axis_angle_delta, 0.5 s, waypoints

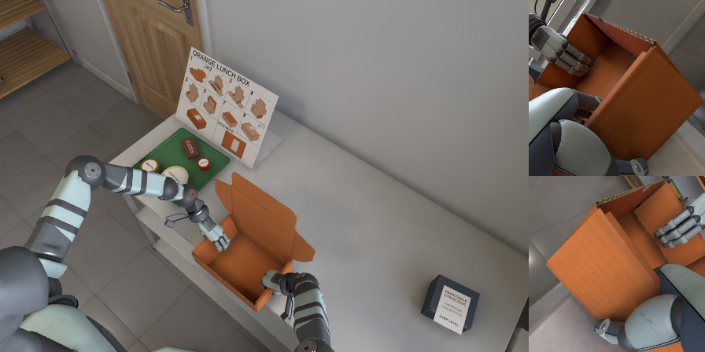R 501 -109 15, 0 -2 -100, -5 100 -2, 6, tips 13 31 104, 18 49 104, 3 51 104, -10 49 102. L 497 132 27, -1 -5 -100, 0 100 -5, 40, tips 13 -15 104, 17 -67 105, 4 -68 105, -11 -68 102. Base. Camera 199 -331 1166, 44 37 -82, 64 -77 0

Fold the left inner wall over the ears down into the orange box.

right rotation: -0.12 0.99 -0.11 0.4; gripper: 0.0; thumb: 0.1 0.9 -0.3; index: -0.1 -0.6 -0.2; middle: 0.0 -0.1 0.0; ring: 0.0 -0.2 -0.1
left position: 0.0 -0.1 -0.1; gripper: 1.5; thumb: 0.0 -0.8 -0.1; index: 0.0 1.2 -0.1; middle: 0.0 0.7 0.0; ring: 0.0 0.0 0.1
base: 0.0 0.0 0.0
